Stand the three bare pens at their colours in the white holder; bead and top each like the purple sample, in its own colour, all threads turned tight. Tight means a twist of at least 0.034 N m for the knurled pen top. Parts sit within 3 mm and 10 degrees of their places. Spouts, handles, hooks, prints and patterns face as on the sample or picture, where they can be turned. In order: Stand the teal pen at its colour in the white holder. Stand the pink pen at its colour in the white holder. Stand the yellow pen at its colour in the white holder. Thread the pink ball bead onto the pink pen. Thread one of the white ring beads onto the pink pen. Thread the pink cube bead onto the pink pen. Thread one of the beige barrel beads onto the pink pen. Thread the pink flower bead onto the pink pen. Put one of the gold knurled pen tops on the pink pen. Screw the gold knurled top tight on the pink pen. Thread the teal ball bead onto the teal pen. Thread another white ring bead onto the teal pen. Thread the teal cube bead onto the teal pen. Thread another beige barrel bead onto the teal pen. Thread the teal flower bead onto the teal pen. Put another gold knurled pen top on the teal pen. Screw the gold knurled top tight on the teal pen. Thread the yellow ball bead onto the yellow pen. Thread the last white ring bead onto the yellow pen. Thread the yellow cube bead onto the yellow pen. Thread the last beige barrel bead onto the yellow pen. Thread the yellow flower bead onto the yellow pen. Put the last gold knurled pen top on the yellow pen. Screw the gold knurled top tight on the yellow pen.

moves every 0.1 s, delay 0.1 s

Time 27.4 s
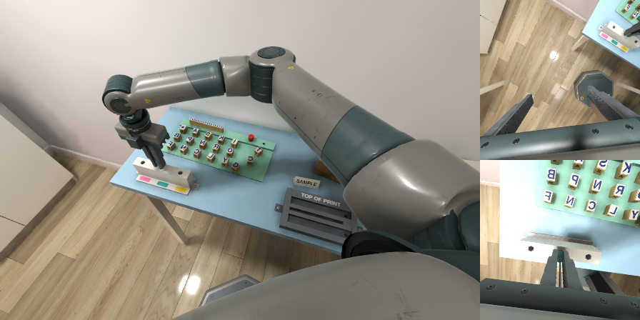C553 R432637346500600500596500472011e517561356 L361564277500600500593500535128e337534205

hold
hold
R501497499
R501488499
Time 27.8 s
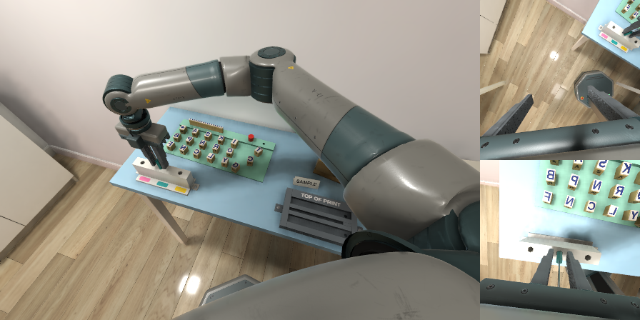C553 R433637347500600500596500471030e517561355 L361564277500600500593500535128e337534205

R501476499
R501457499
R502441499
R502426499
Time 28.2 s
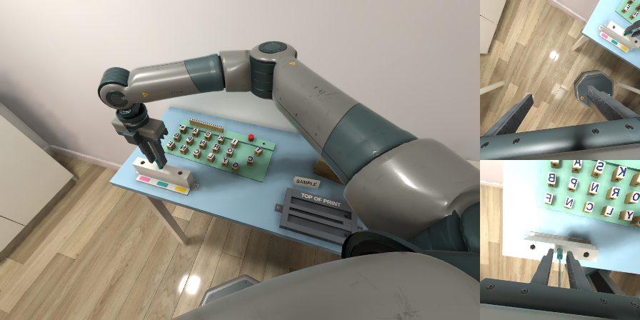C553 R432628347500600500596500471030e518555356 L361564277500600500593500535128e337534205

R506420499
R526430500500501500500e521456505
R550446501e544468511
R573468502500502500500e564481515
